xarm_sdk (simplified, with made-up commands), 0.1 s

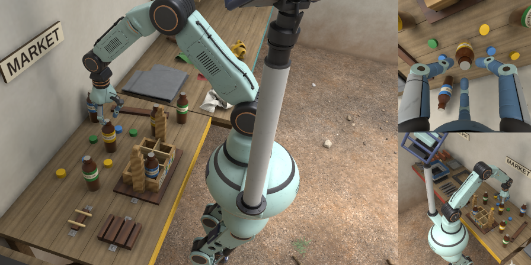R 529 -28 186, 0 0 -100, 76 66 0, 46, tips 0 -31 147, 27 16 147, -27 15 147. Base. Camera -21 805 1041, 15 -71 -69, -96 -28 8
arm.set_servo_cartesian([529.1, -28.2, 185.6, -180.0, -0.4, 130.9])
arm.set_gripper_position(276)
arm.move_thumb(0.0, -31.1, 146.8)
arm.move_index(27.2, 15.7, 146.7)
arm.move_middle(-26.9, 15.1, 146.7)
base.move(0.0, 0.0, 0.0)

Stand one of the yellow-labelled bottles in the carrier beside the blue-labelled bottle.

arm.set_servo_cartesian([529.7, -28.5, 179.6, -180.0, -0.3, 130.9])
arm.set_gripper_position(278)
arm.move_thumb(0.0, -30.5, 146.8)
arm.move_index(26.9, 15.9, 146.7)
arm.move_middle(-27.2, 15.2, 146.8)
base.move(0.0, 0.1, 0.0)
